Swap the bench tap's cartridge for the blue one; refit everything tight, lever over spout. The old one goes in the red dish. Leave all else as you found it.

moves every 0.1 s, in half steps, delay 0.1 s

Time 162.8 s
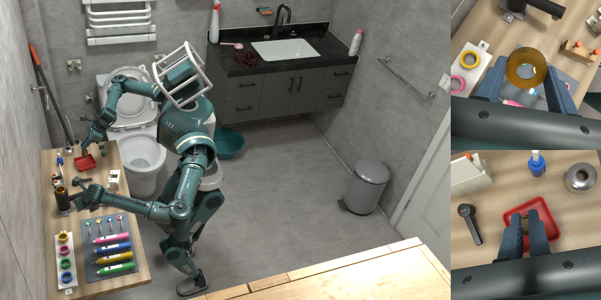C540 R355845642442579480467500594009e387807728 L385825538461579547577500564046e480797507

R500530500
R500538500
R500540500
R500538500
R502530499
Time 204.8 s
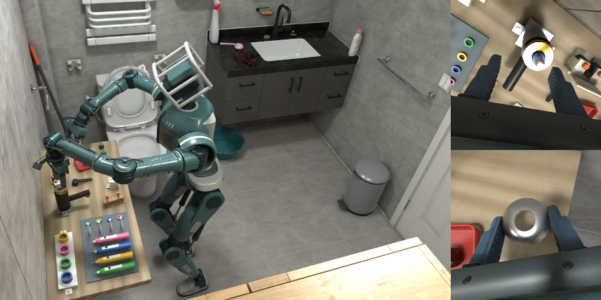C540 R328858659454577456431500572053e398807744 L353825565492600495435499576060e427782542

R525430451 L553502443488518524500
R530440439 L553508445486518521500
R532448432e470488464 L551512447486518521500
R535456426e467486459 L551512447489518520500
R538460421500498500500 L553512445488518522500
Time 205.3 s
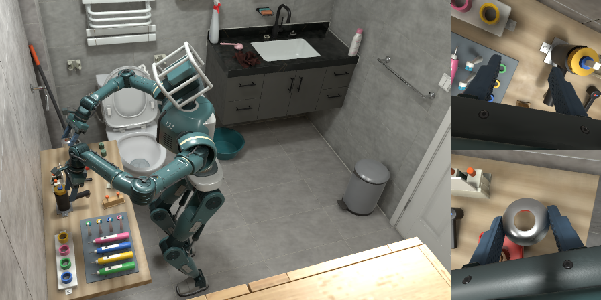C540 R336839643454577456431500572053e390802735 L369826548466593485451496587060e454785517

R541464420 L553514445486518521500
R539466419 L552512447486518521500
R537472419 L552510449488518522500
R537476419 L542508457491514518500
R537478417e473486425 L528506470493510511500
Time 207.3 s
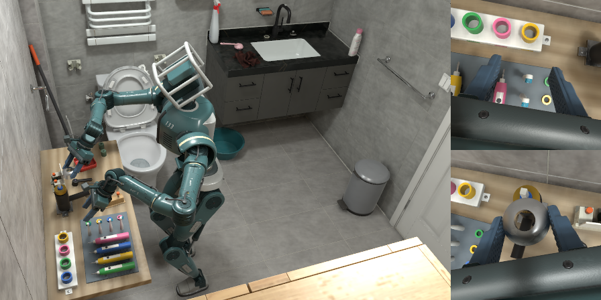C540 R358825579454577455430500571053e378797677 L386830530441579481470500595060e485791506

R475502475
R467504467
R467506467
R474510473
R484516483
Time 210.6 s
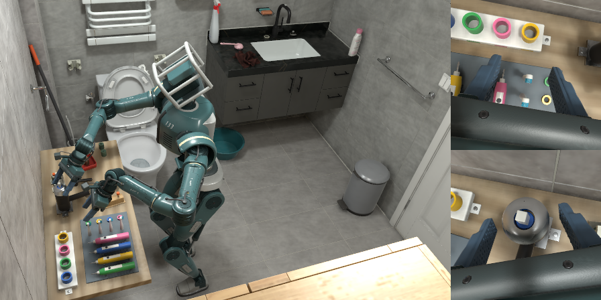C540 R349842570454577455430500571078e381805669 L386830530441579481470500595060e485791506

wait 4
R502496500
R505492503
R511480513500500500478
R521466524e490476524
R530462538498502501500e488480540
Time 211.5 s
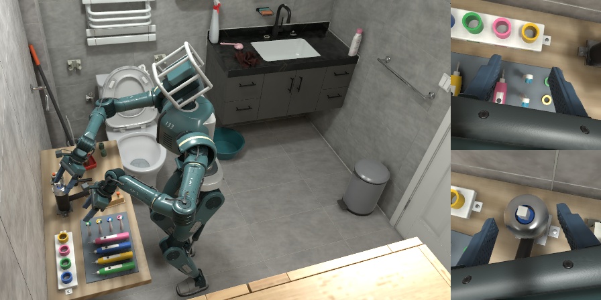C540 R352837572454577455430500571065e379802672 L386830530441579481470500595060e485791506

R534470554497506503500e488490548
R533490566497510503500
R531514574497512503500
R528530579497514503500
R525544583497514505500
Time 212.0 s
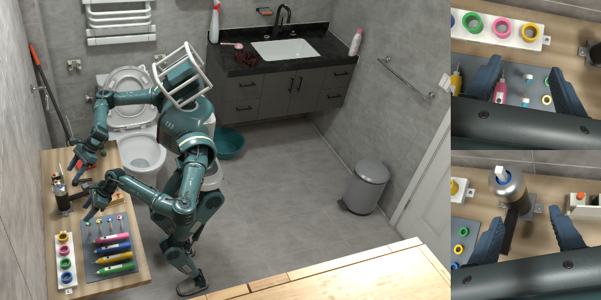C540 R361836590448574457437500577056e377804688 L386830530441579482470500595060e485791506

R519552579497514505500
R512558573497514505500
R503562563497514505500
R493568552497512503500
R487560534497510503500e512526528
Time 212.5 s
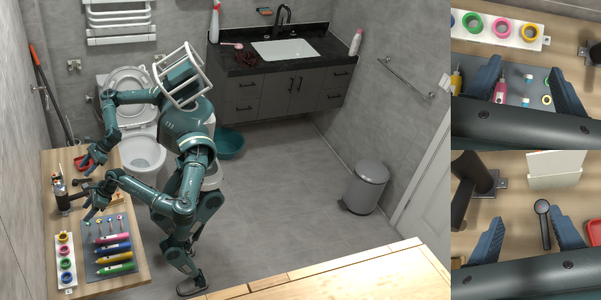C540 R363852609439569462447500585056e380814703 L386830530441579481470500595060e485791506

R483544516497508503500
R486526505500506502500
hold
hold
hold
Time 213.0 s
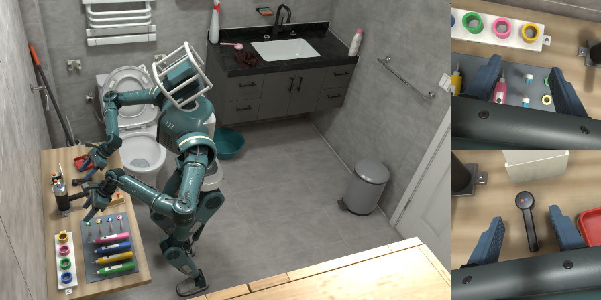C540 R360859611436568464451500587056e381817705 L386830530441579481470500595060e485791506

R495504497
R489512493
R482520489
R477526486
R473528485
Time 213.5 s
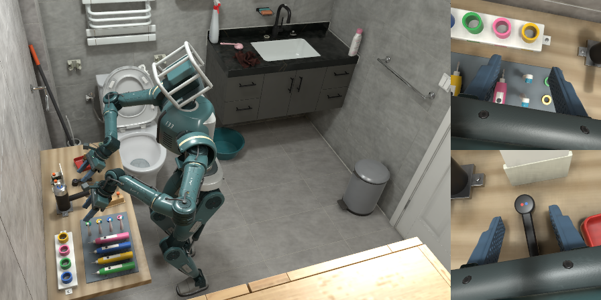C540 R357862610436568464451500587056e381818704 L386830530441579481470500595060e485791506

R475528485
R478524488
R484518490
R489512493
R495506497
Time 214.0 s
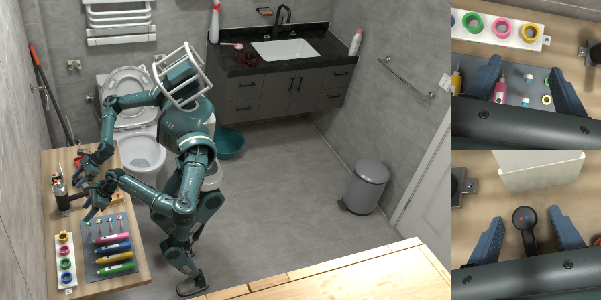C540 R351869606436568464451500587056e382821700 L386830530441579481470500595060e485791506

R498502500
hold
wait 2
R500500500500500500460
R500500500500500500460
R498500500500500500460
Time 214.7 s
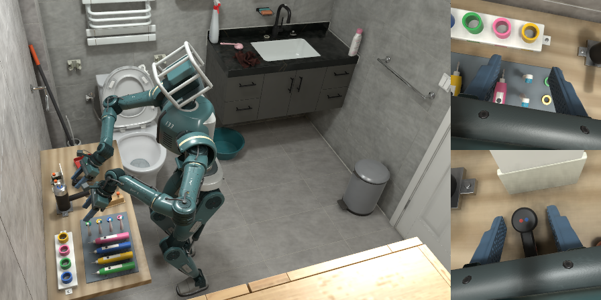C540 R351869606436568464451500587043e382821700 L386830530441579481470500595060e485791506

R498500500500500500460
R500500500500500500466
hold
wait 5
R500496500
R500490500
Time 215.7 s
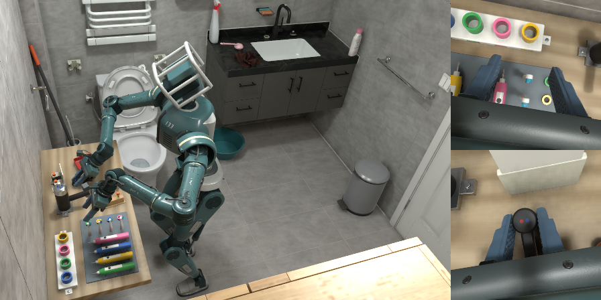C540 R351869606436568464451500587028e382821700 L386830530441579481470500595060e485791506

R500478500
R500468498
R501454496500502498500e489470495
R504442493501504496500
R510432484504506493500
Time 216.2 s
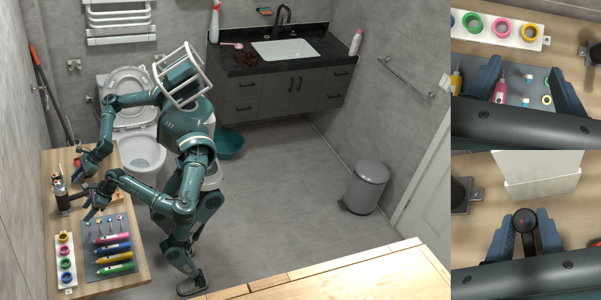C540 R351860606436569465452500588028e380815699 L386830530441579481470500595060e485791506

R517424475504506491500
R522424462504508491500
R524430453504508491500
R524432444504508491500
R525438440504508491500
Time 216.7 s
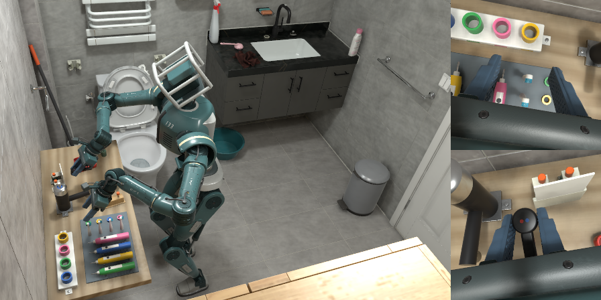C540 R356840596441575472458501591028e378805683 L386830530441579481470500595060e485791506

R522446436504508491500
R517452432504508491500
R504462433504508491500
R492474440504506493500
R488486458501504494500
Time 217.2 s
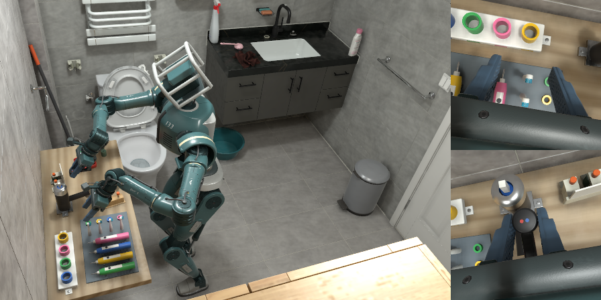C540 R360828578446582480465500594028e383797661 L386830530441579481470500595060e485791506

R487494476500502498500
R490498491
R497500497500500500500
hold
hold
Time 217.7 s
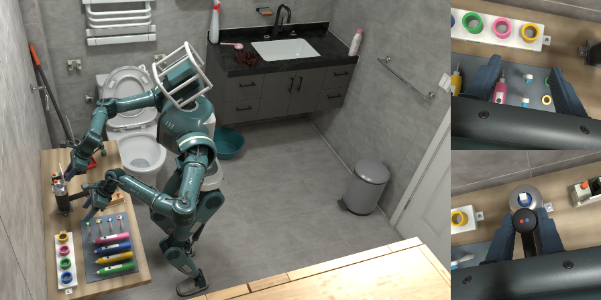C540 R358826573447583481466500594028e384796657 L386830530441579481470500595060e485791506

R494500499
R484502496
R476504490
R468506488
R468508488
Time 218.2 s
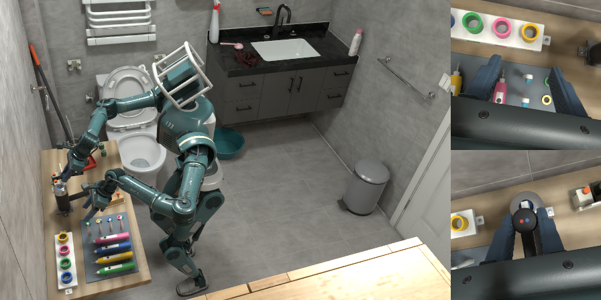C540 R353827572448583481466500594028e385796656 L386830530441579481470500595060e485791506

R475512492
R487518495
R495520497
R498522500
R500524500
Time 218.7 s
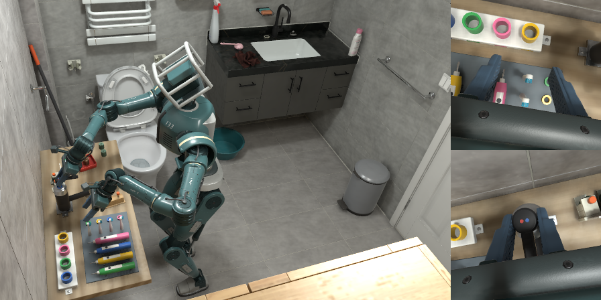C540 R349832570447583481466500594028e386797655 L386830530441579481470500595060e485791506

R504524501
R504520501
R504516501
R504510501
R504510501
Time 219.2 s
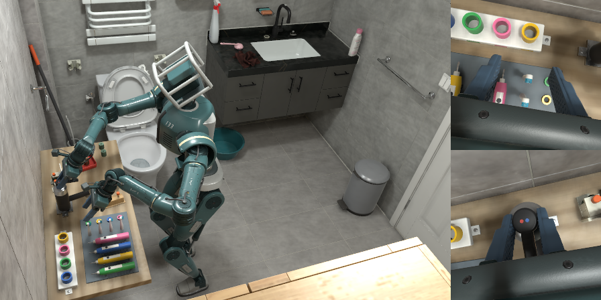C540 R349835570447582481466500594028e386799655 L386830530441579481470500595060e485791506

hold
hold
R502506500
R502502500501500496528
hold
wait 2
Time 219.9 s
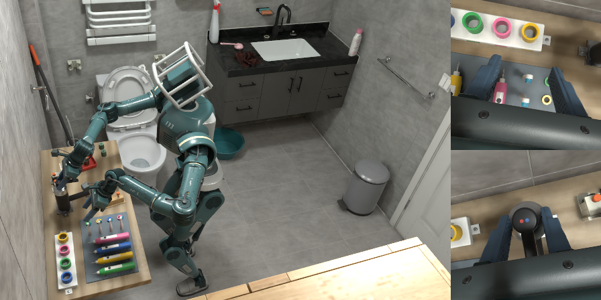C540 R349836570448583481466500594046e386800655 L386830530441579481470500595060e485791506

hold
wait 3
R500498500
R503492503
R509484504
R520468511
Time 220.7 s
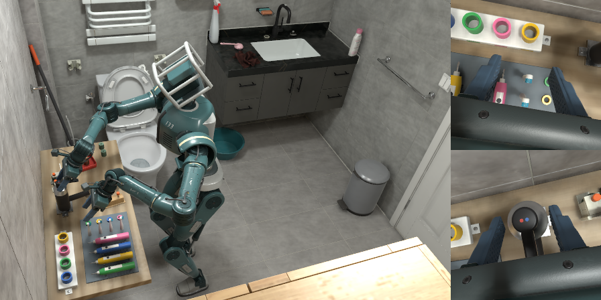C540 R350835571448583481466500594056e386799655 L386830530441579481470500595060e485791506

R528456519500498502500
R525456539500494502500
R518464558500488500500
R506480576500484502500
R496494588500482502500
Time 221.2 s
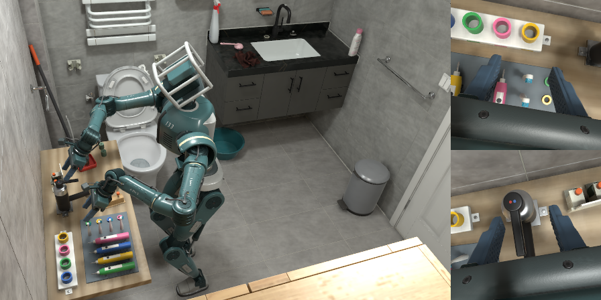C540 R356824581448582477460500592056e380796670 L386830530441579482470500595060e485791506

R491506595500482502500
R488510596500480502500
R486512596500480502500
R486512596498480500500
R486514596500480500500
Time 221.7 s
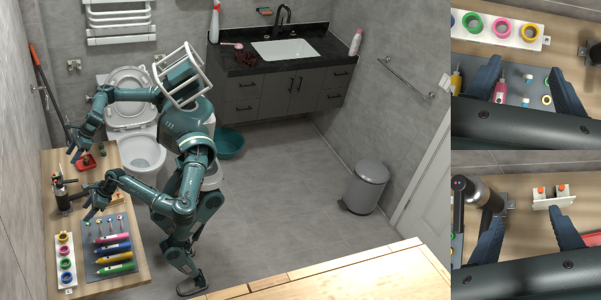C540 R353826607451580467444500583056e377801701 L386830530441579482470500595060e485791506

R486514596500482502500
R485514593500482502500
R486514587500482502500
R489510567500486502500
R494506542500492502500
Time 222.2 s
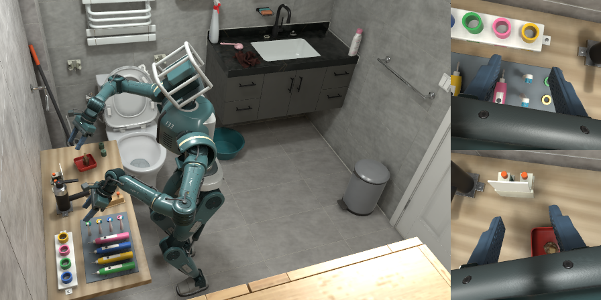C540 R350829632456579458430500572056e386803728 L386830530441579482470500595060e485791506

R498502518500496500500
R499502506
hold
hold
hold
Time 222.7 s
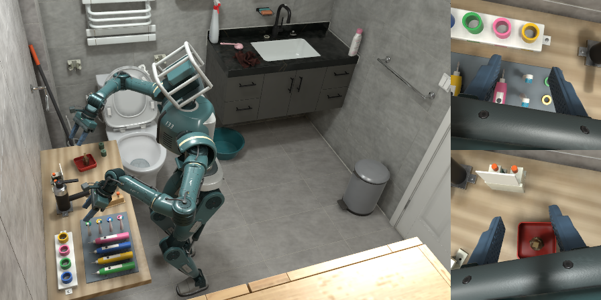C540 R349830635457579456428500570056e388803731 L386830530441579481470500595060e485791506

hold
hold
hold
hold
hold
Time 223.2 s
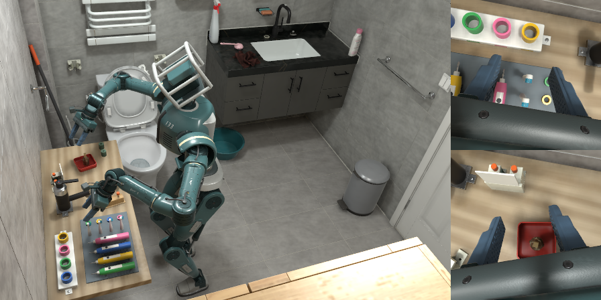C540 R349830635457579456428500570056e388803731 L386830530441579481470500595060e485791506

hold
hold
hold
hold
hold
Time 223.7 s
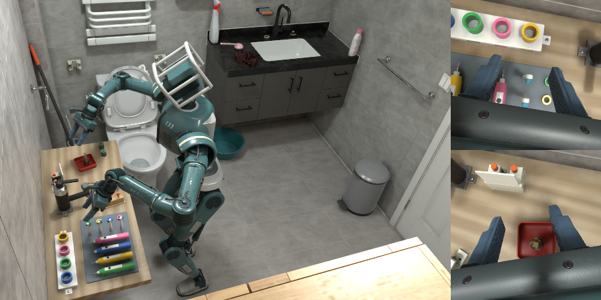C540 R349830635457579456428500570056e388803731 L386830530441579481470500595060e485791506

done
